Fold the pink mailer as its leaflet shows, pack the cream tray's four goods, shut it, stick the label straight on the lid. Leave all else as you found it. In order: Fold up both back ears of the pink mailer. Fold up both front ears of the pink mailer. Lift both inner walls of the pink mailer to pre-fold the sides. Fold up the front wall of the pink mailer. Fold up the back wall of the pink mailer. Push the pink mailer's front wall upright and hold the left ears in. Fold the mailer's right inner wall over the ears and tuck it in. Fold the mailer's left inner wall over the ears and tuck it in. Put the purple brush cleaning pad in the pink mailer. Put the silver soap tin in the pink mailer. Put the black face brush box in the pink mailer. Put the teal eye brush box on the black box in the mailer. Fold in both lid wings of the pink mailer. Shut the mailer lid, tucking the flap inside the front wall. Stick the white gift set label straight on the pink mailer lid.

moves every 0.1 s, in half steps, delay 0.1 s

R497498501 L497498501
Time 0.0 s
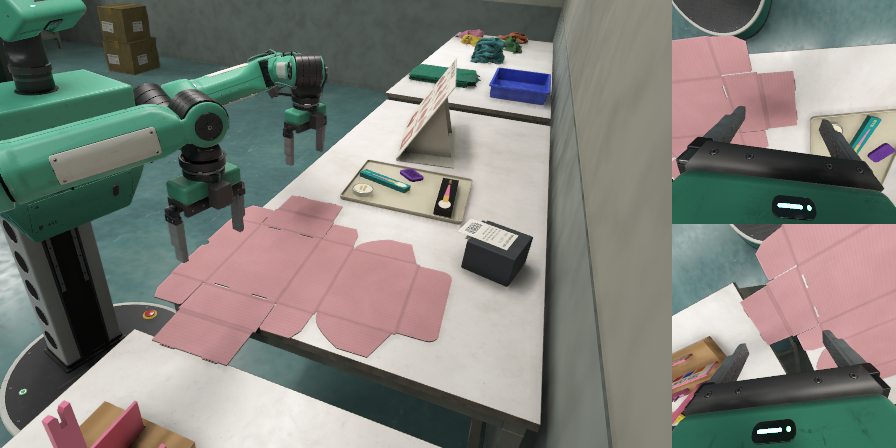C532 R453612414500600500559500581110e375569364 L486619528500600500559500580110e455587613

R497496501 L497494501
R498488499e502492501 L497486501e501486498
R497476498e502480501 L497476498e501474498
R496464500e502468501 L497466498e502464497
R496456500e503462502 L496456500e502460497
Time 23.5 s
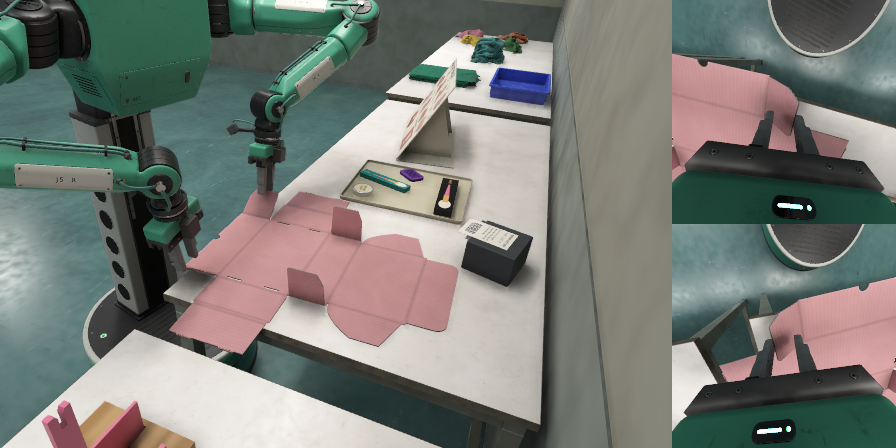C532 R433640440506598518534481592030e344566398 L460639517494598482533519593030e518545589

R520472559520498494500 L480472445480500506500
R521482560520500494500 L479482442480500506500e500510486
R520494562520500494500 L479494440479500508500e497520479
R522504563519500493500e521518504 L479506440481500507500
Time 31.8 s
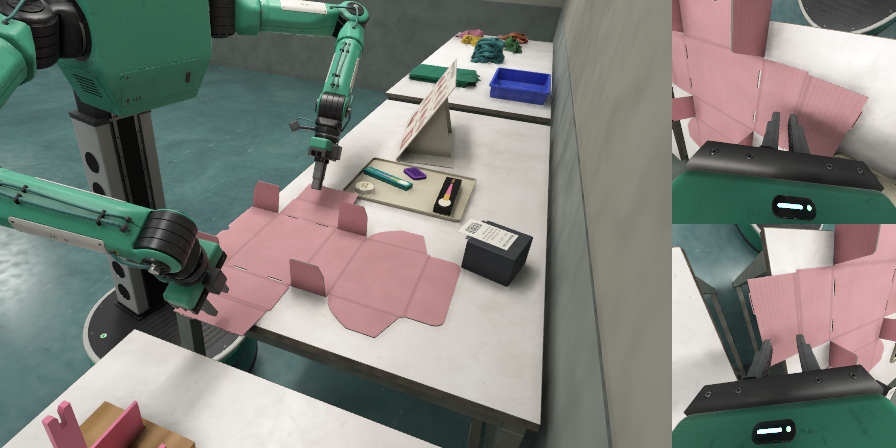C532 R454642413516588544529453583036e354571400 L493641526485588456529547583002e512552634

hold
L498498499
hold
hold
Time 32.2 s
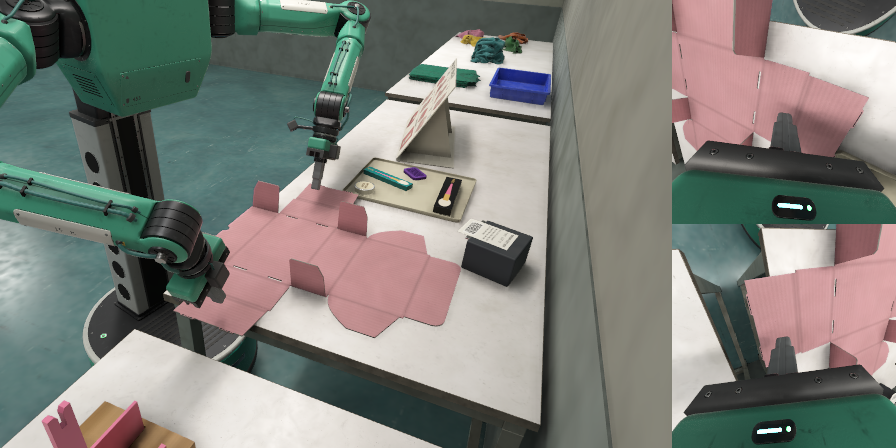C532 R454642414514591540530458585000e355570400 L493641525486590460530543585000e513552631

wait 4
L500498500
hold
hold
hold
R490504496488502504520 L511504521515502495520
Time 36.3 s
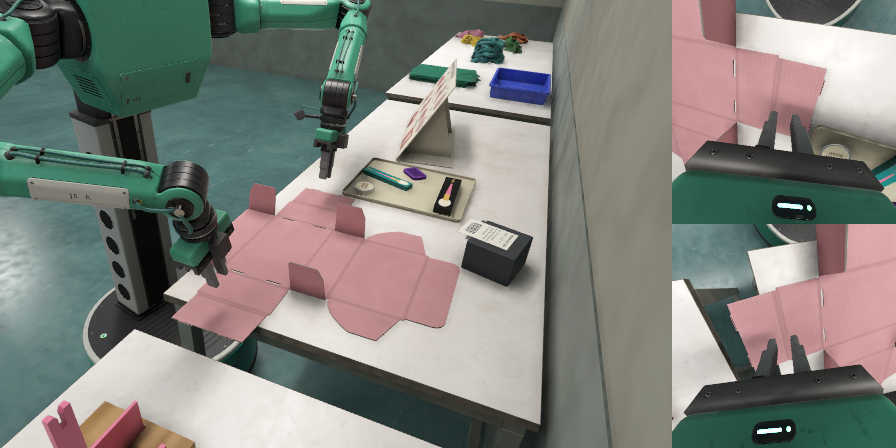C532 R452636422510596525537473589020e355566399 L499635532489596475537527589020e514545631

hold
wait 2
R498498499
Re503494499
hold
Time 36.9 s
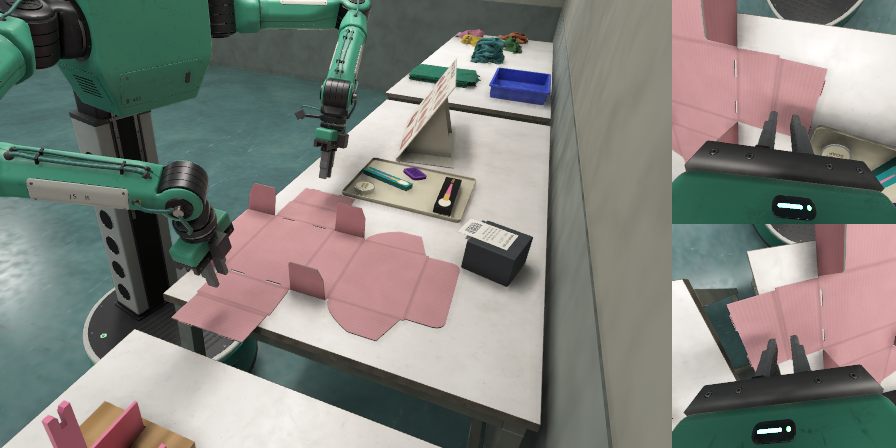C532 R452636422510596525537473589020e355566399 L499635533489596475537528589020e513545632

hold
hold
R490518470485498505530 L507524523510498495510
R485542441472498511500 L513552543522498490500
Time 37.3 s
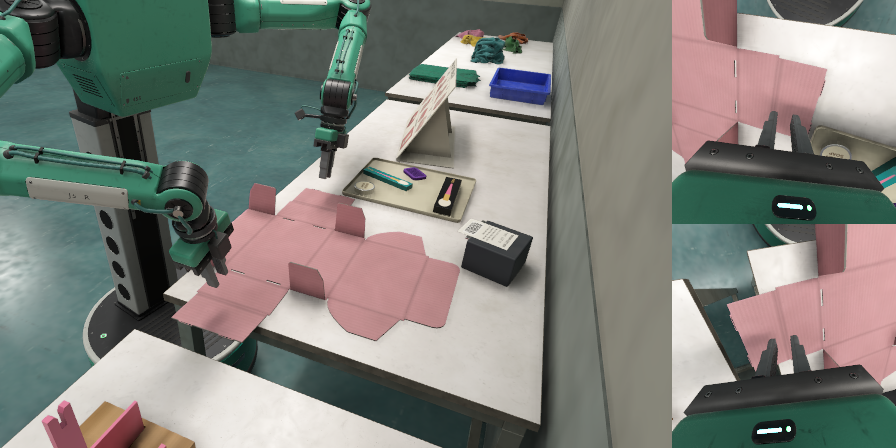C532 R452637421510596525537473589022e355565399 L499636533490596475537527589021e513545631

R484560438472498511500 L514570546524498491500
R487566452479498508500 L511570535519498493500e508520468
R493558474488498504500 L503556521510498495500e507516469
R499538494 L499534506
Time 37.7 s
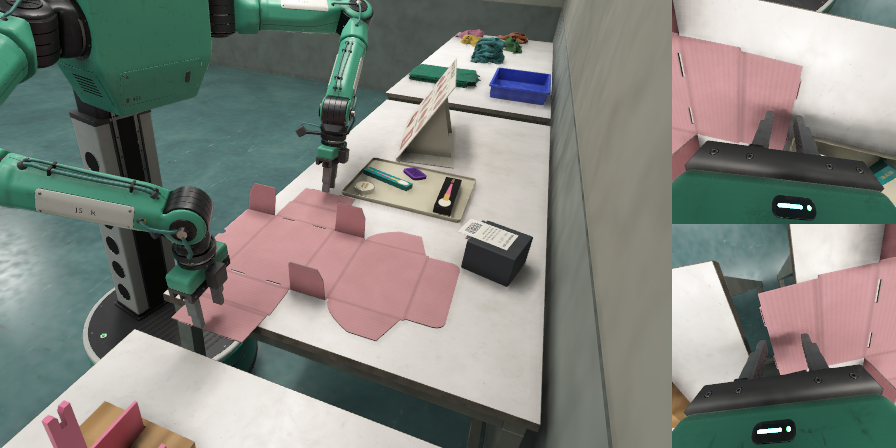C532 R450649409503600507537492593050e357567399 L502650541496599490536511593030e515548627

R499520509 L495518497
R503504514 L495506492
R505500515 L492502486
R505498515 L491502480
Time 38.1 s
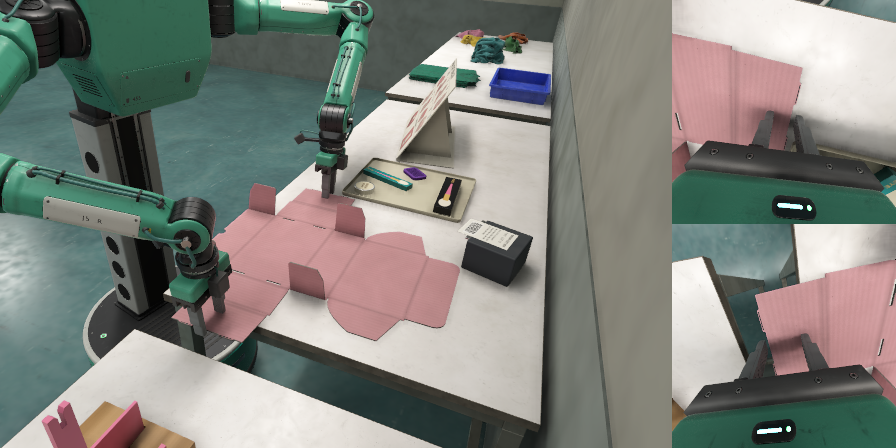C532 R450653411503600507536493593050e359570400 L502653541497600491536510593030e515550624

hold
hold
hold
L495494492
L495486492
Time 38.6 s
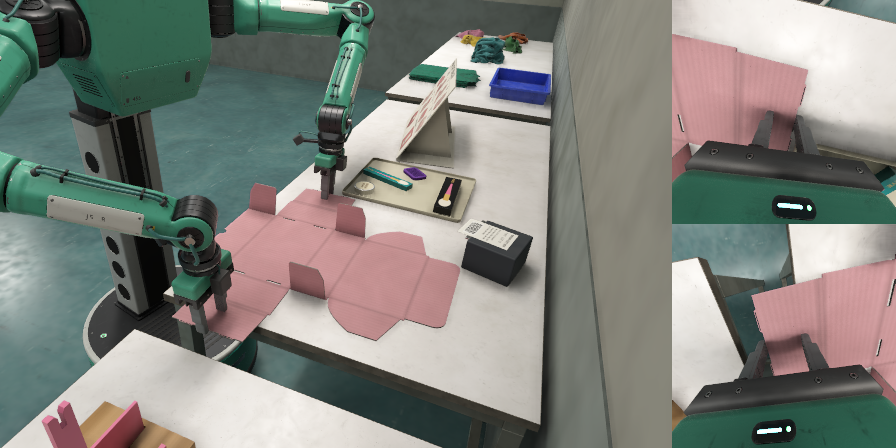C532 R450653412503600506537494593050e360570400 L501653539497600492536508593031e516550622

L495476492
L494468491
L492460486493500503500
L489452479488500504500
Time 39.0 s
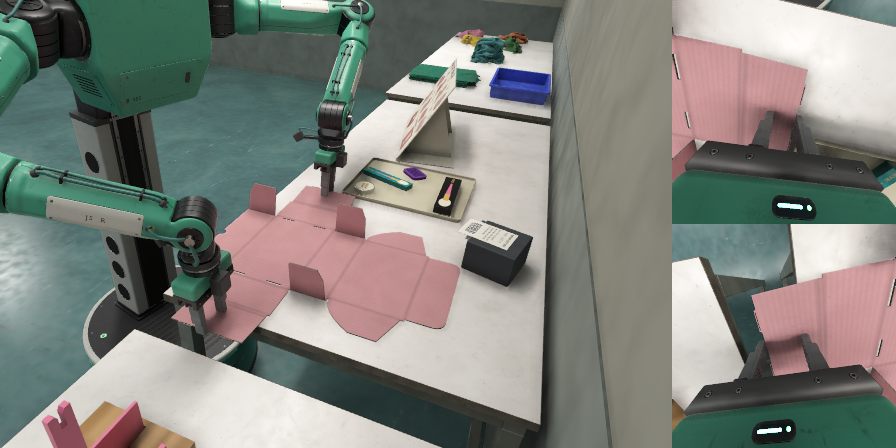C532 R450653411503600506537494593051e360570400 L501650539497600492536509593030e516549623

L487448471484500507500
L484448462481502507500e499484509
L478450449476500509500e499490502
L474456436473500509500e501498494
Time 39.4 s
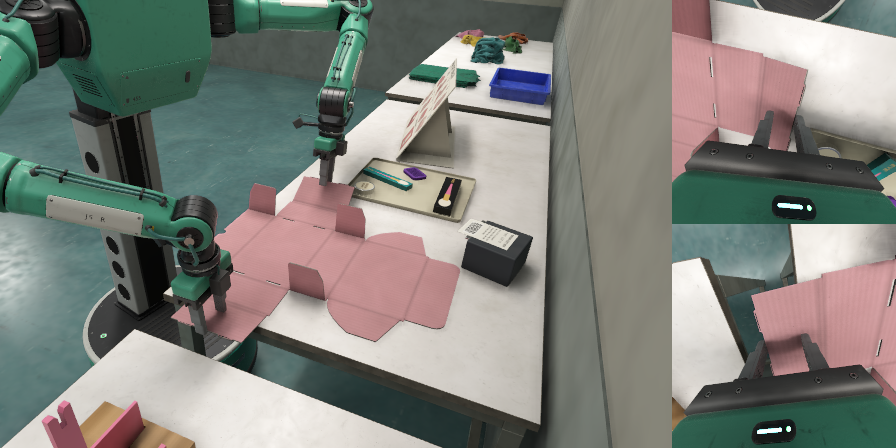C532 R450653411503600505537494593051e360570400 L499640535493599484536517592031e515545627

L470472427473500509500e504510482
L467490421475500510500e509518463
L466512418478500510500
L471528430481500507500
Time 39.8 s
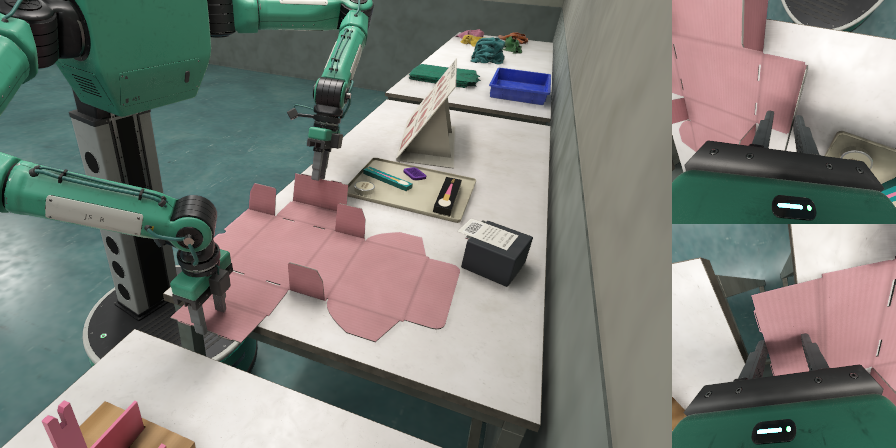C532 R450653411503600505537494593051e360570400 L494632521488594468534534588030e516545623

L493516489485500505500
L519484549488500504500
R497494505500500500500 L532482588490500501500
L530500592492500502500e467496598
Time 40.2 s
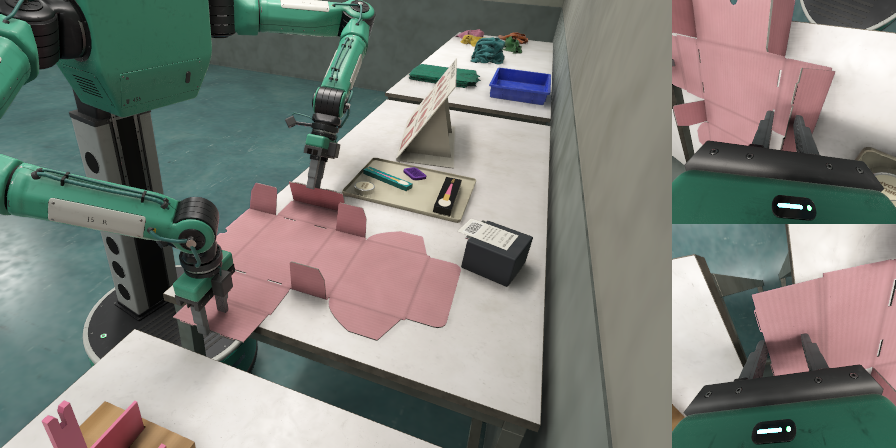C532 R451654412503600507536493593050e360570400 L493634517484590459532544584030e515549625

L528520583
L526524568500500500506
L514516542
L503502511
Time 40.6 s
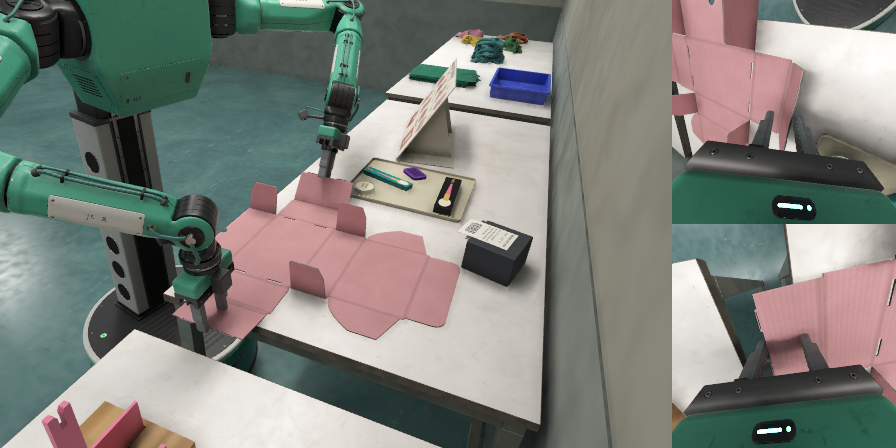C532 R451653412503600506537493593050e360570400 L499637534483588456532547582034e509549643

L492512483
L486528465500500500488
L487524468
L490508482500500500466
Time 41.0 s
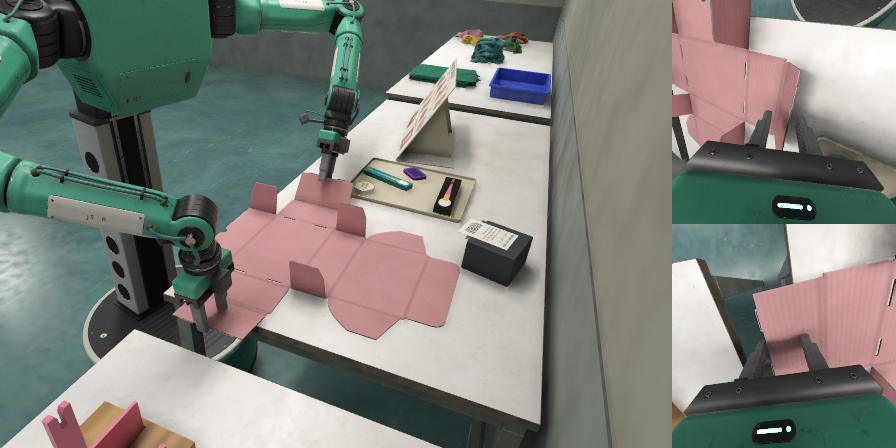C532 R450653412503600506537493593050e360570400 L498640532483588456532547582034e510551641

L494498494506500499500
L495496497509500496500
L496496495507500497500
R499500502
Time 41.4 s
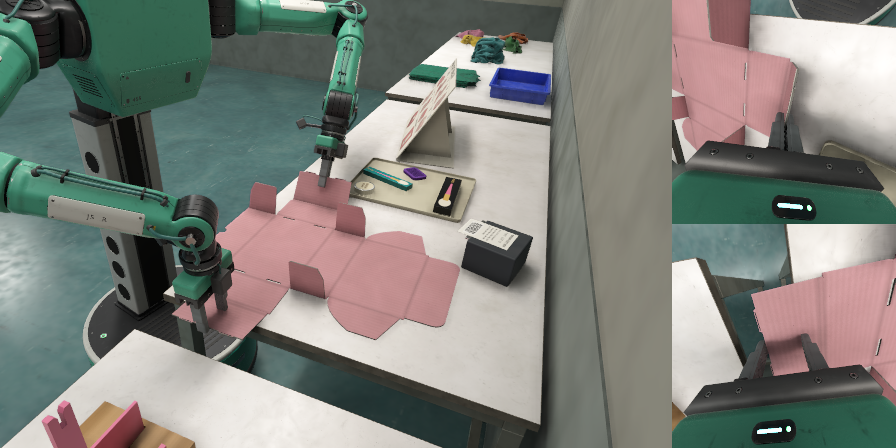C532 R451653412503600506537493593050e360570400 L497641530484590460533543584002e512551636

hold
hold
R500490507503500499500
R501478510504500498500
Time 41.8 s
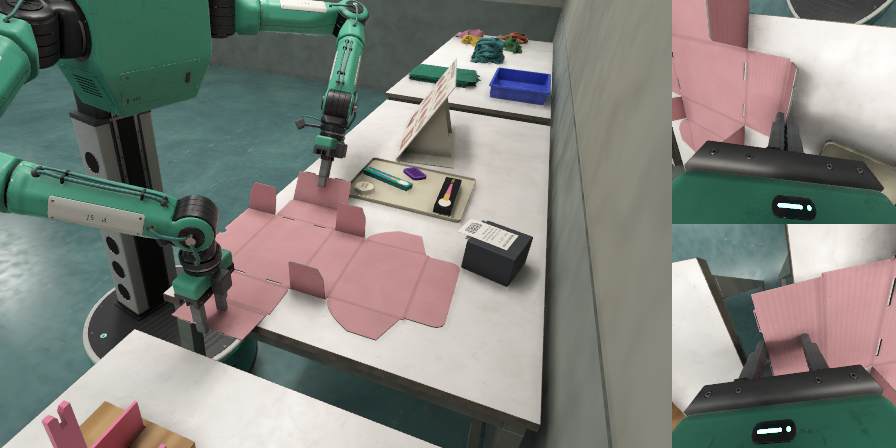C532 R450653412503600506537493593050e360570400 L497641530485591461533542584002e512551635

R503464514509500496500e498486496
R504456519513500494500e498486496
R510450525520500491500e490488496
R511450531525500490494
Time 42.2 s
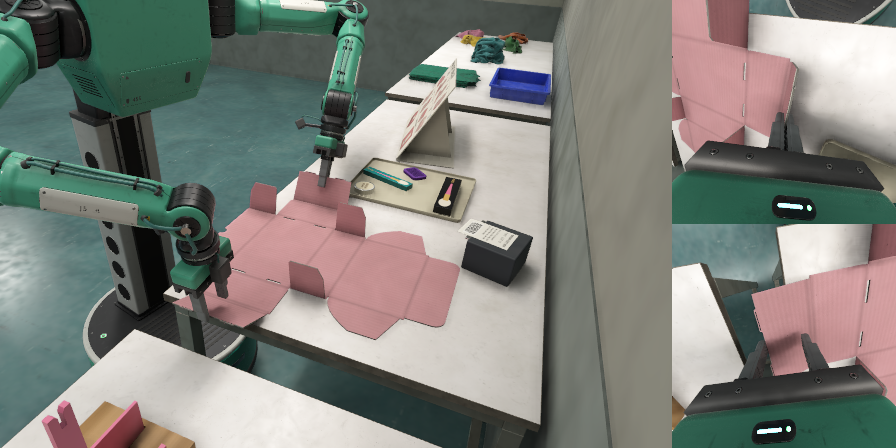C532 R451646414505599513537486592050e358567399 L497641530485591461534541585002e512551635

R511458535532500487500
R509472534535500486481
R509488527529500487500
R506502518519500493474
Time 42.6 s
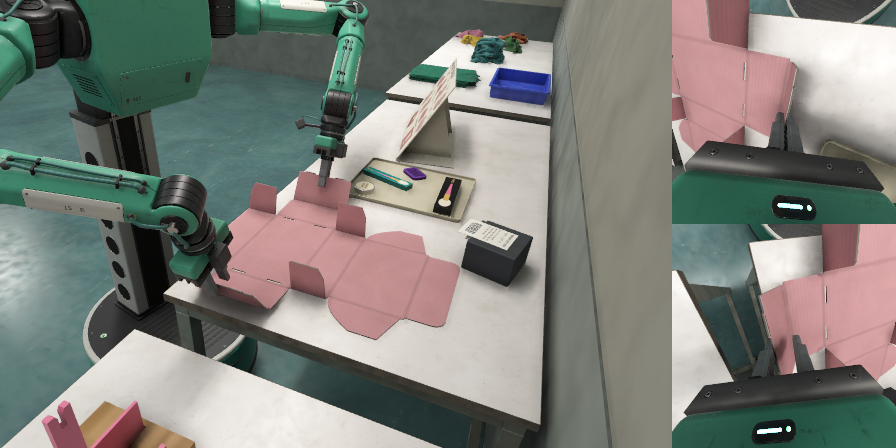C532 R454638420513593533534464587026e355567399 L497641530485591461534542584002e512551635

R501510506503500499500
R498508496491500504500 L498498499
R499502502485500505500
R500496504487500506500
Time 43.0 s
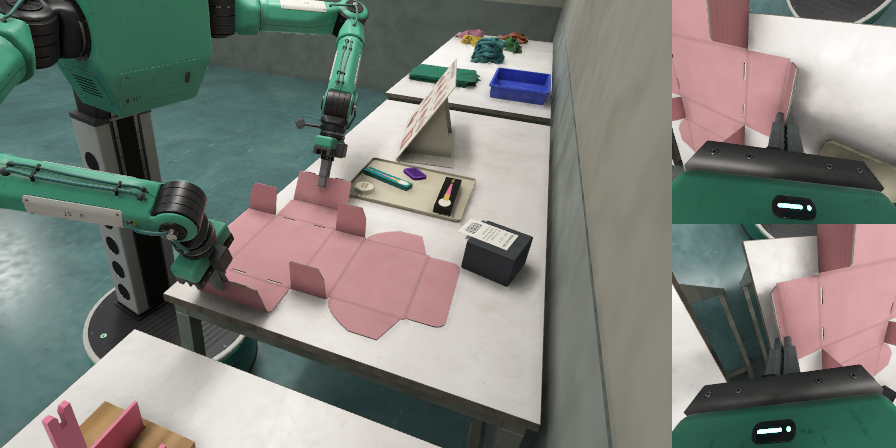C532 R454640421514593533534464587002e355569399 L497641529485591461533542584002e512551635

L497498501
R499498502497502501500
hold
hold
R502498508484500507500 L498496499506500499500
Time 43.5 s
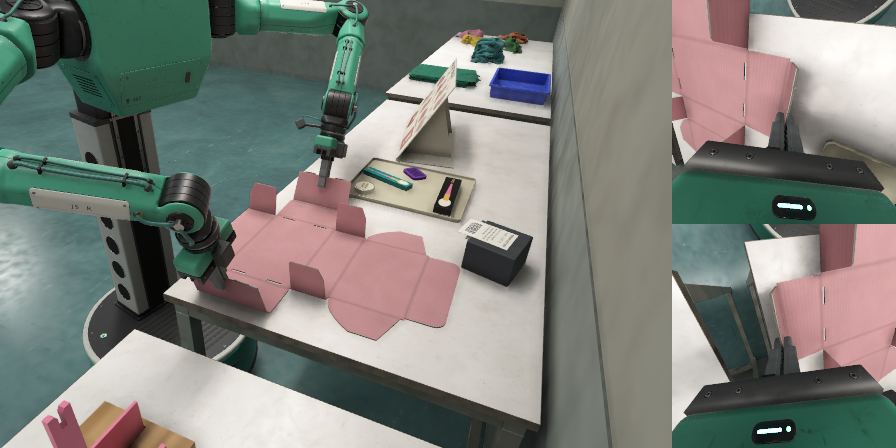C532 R454639421512595529535469588002e356568399 L497641529485591460533542584002e512551635

R505496515468500513500 L498494499508500498500
R507494519462500516500e556478502 L498492499509500496500e507486478
R507496519463500514500 L498494499507500497500e508490476
R504498519463500514500 L497492498508500498500
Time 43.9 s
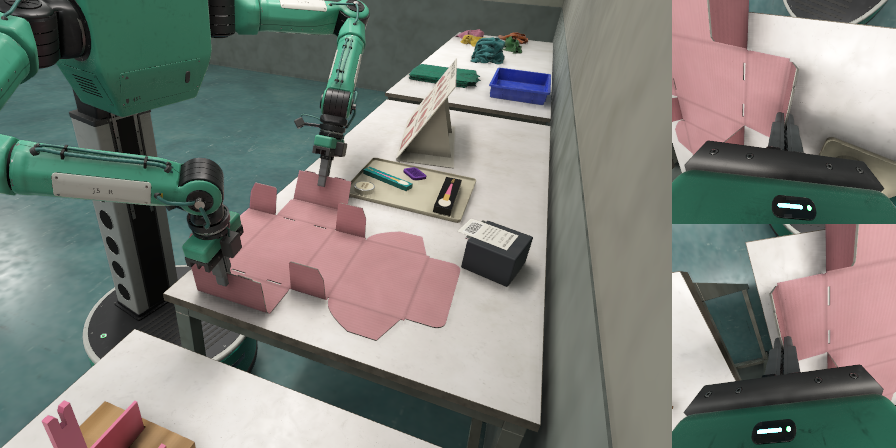C532 R455639423505599512536487592002e362565399 L497640529486593465534538586002e513550633

R504500519464500516500 L495494497508500498500
R504500519463500514500 L495492497509500496500
R504502519463502514500 L496490495509500496500
R506502518464502516500 L496484495509500496500
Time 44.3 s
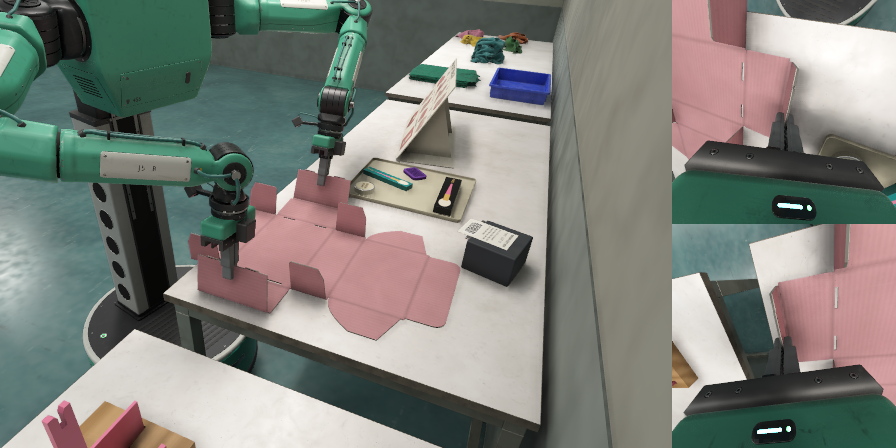C532 R456639427494599484536517592002e375563402 L497639528489595471535531588002e514548628

R506498518465500514500 L495478492512500496500
R506476518478500510500e548488518 L492462483513500494500
R506450518495502504500e526472507 L488446474516500493500
R507430526515502495500 L480436460518500494500
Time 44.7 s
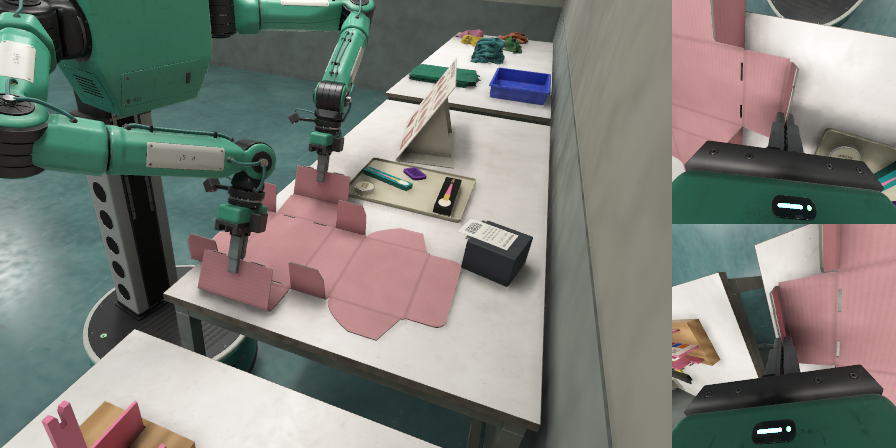C532 R458638431485591461533542585002e388562406 L496634527492598480536521591002e516544622

R510422537528502489500 L474432444519500493500
R516428550535502486500 L471438430513500494500
R520442555532500487500 L469450424509500496500e500464398
R523464561525500490500 L468466423508500495500e494474393
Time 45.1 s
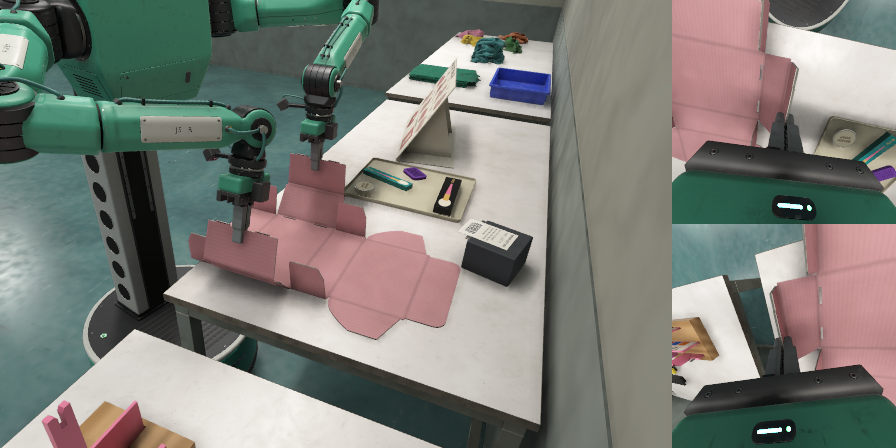C532 R460623437490596474535528589002e386557404 L492622517498600494537507593002e518536604

R525480565520500491500 L466480422510498495500e491486390
R525496570516500493500 L465496419513500494500e484498379
R520506555515500495500 L472506431513500494500e479502393
R497500501522500490500 L495500492497500501500
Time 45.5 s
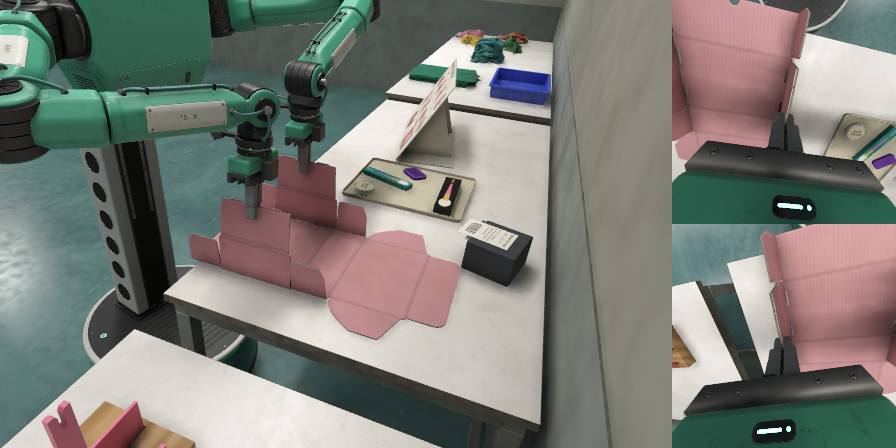C532 R466619450496599488536513592002e389557406 L486618501501600503537496593002e516531581

R473492441532500487500 L521492560476498509500
R458500408535502486500 L535498599464498516500
R458516408532502490500e388516472 L537514603465498514500e508534680
R462534413528502489500e409518483 L534534592472498511500e496538653
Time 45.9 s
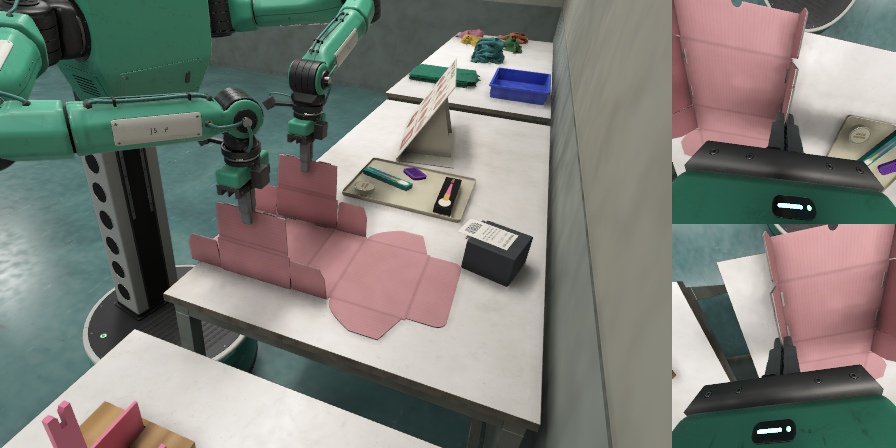C532 R462619442504600508536492593002e375561401 L488618507497600492537508592002e518534595

R469542424524502491522 L530542573478498510522e487542624
R479530451516500493500 L517530548484498507500e486530579
R487506471509500496500 L509504527490498505500
R491458480504500498500 L506458520
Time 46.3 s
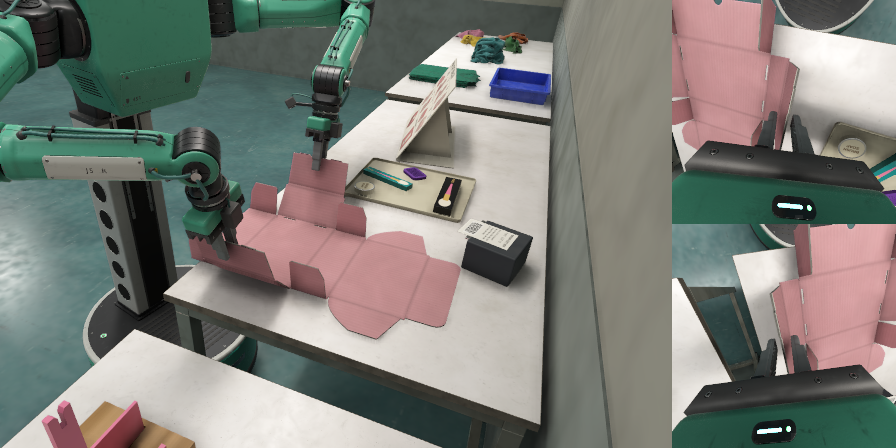C532 R456626427510596525535473590024e358564399 L495625522490596475536527590024e516541623

R488428478 L507428526
R491438488 L504440517
R495474497
L499498502
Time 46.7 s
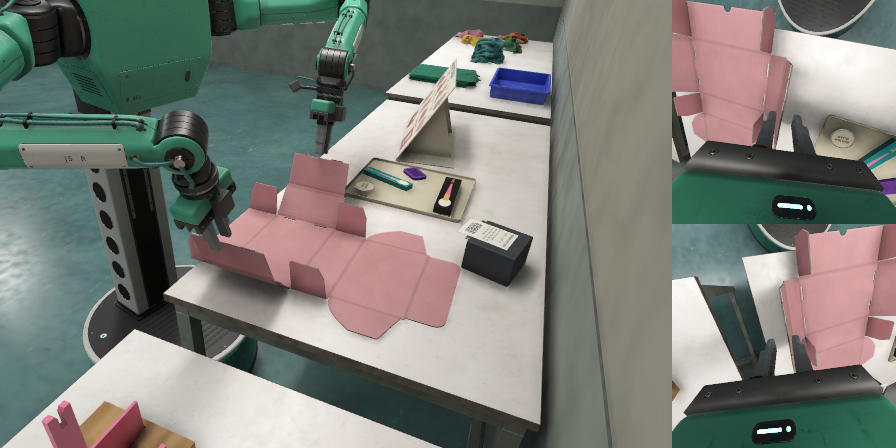C532 R455616423511596527535471589024e355560398 L496614526490596473535529589024e514538630

L502500501500500500500
hold
hold
hold
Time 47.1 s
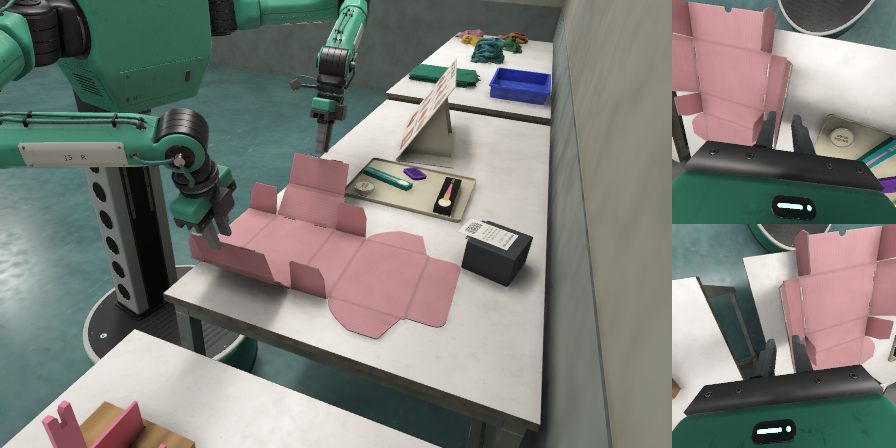C532 R455616423511596527535471589024e356560398 L496614526489596473535529589024e513538631

hold
R499496502
hold
hold
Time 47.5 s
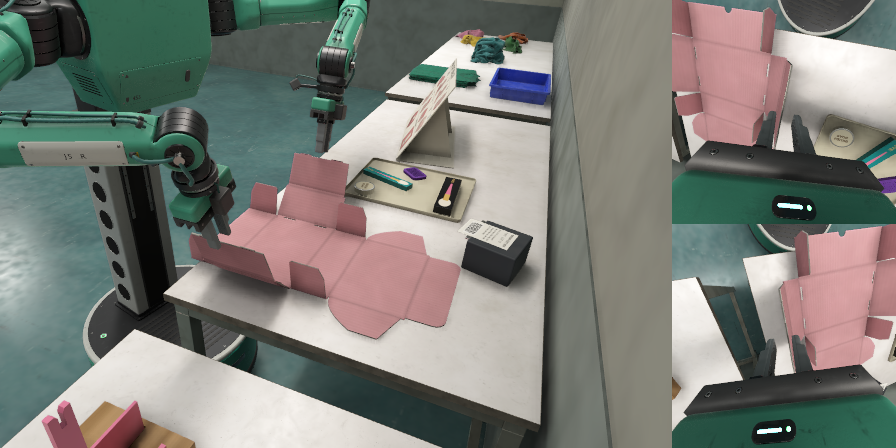C532 R455615423511596527535471589024e355560398 L496614526489596473535529589024e513538631

hold
R502490534498502499500 L486490482502516497500
R505482567494502499476 L472482461501532494520
R498492583490500496500 L468484449503540492500e517484423
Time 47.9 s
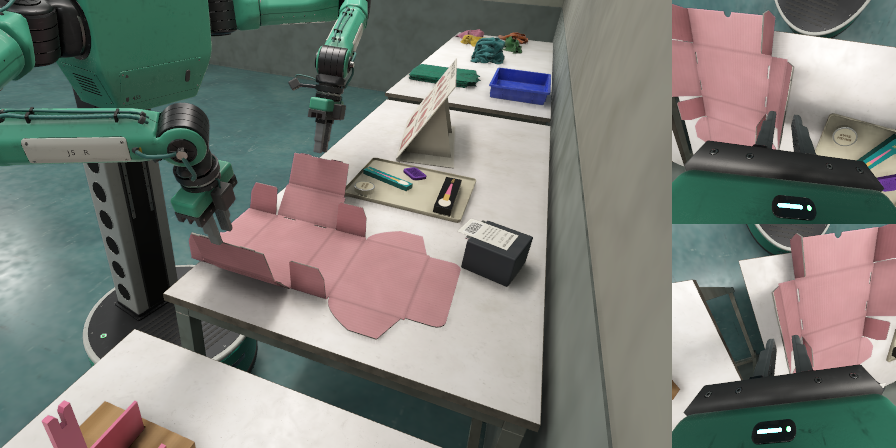C532 R455614428512596526536472589024e356560398 L494613524489596474542528586025e514537629

R484508582490500496500e509502501 L474496451503540492500e514486421
R474520580492500497500 L481508448503540492500
R469524577492502497500 L486514447503540492500
R466530580492502497500 L489520446504540493500
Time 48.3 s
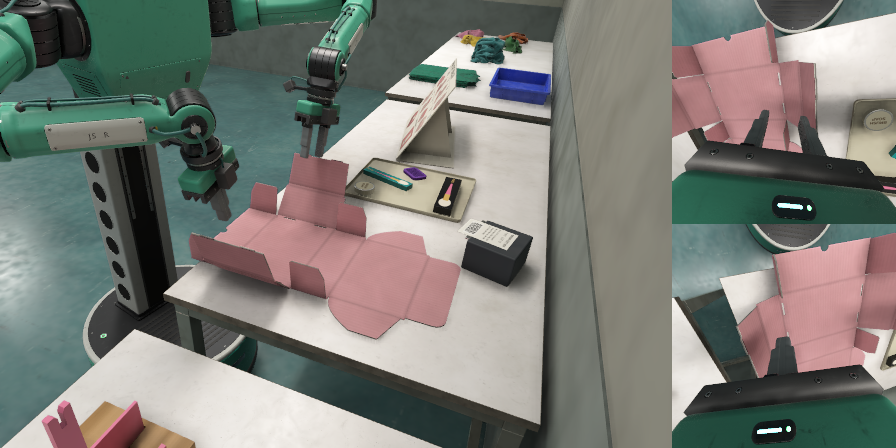C532 R452616444514597519535477591000e358560398 L490613513488597480566523571044e517535614

R467528579493500496500 L489520446503538492500
R467528579493500496500 L489522446503538492500
R467528579492500497500 L491522447503540492500
R471528581492500497500 L491522447503540492500e495508421
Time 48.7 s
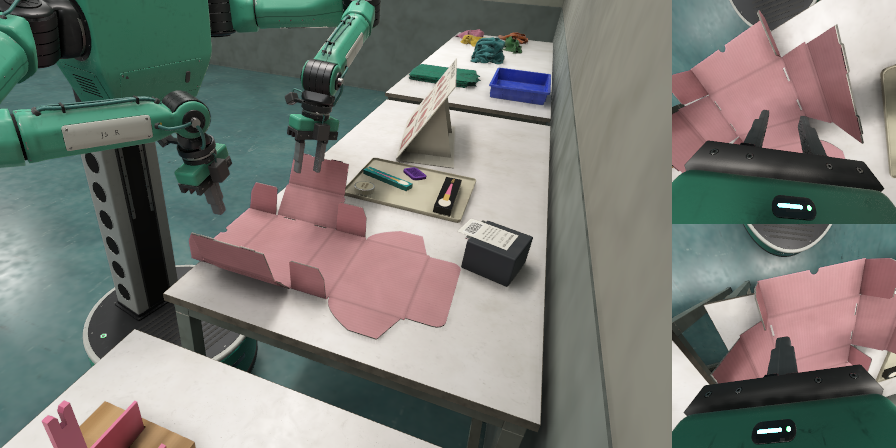C532 R445623460516598513536482592000e359564399 L488618501488598486585518550044e518537597

R475528578492502497500 L490524451503538492540
R480528582492502497500e555530518 L493530458503538492540
R486528583492500497500e568530523 L497536467503540492540
R493528583492500497500 L501542479503538492536
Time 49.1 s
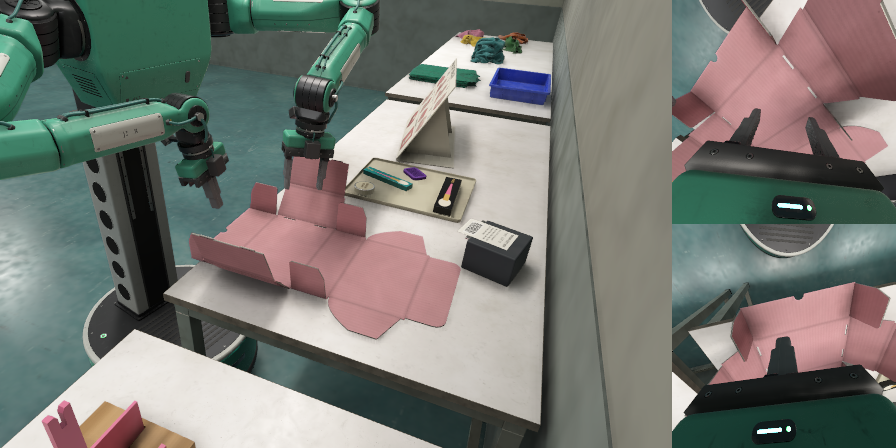C532 R440629476518598507536486592000e368570402 L486624491490599492596512524078e517539582

R497528585492500497500 L503548488503538492500
R497528588490500496500 L506556494503540492500
R498530583490502496500 L507558500503540492500e492528471
R502530584492502497500 L508560503503540492500e493524474
